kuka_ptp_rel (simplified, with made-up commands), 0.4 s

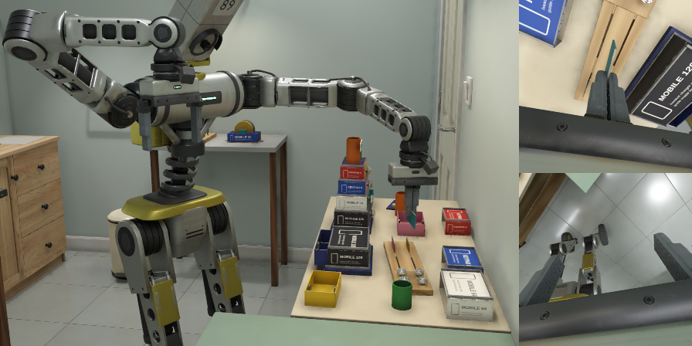R joints -19 125 36 112 -55 88 -142, 362 -293 375, 0 0 -100, 0 -100 0, 110. L joints 89 35 -103 61 96 -79 -18, 563 275 143, -2 1 -100, -69 -72 0, 1. Torso joints 465. Base. Camera 1339 -1016 577, -69 69 -22, 71 71 -2

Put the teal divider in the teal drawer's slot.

R: PTP_REL {A1 -0.06, A2 0.17, A3 0.08, A4 0.00, A5 0.08, A6 -0.05, A7 0.10}
L: PTP_REL {A1 0.02, A2 0.17, A3 0.02, A4 0.07, A5 0.03, A6 0.00, A7 -0.11}
L: GRIP(0.0)
SET_base({forward 0.0, left -0.1, turn_left 3.17})
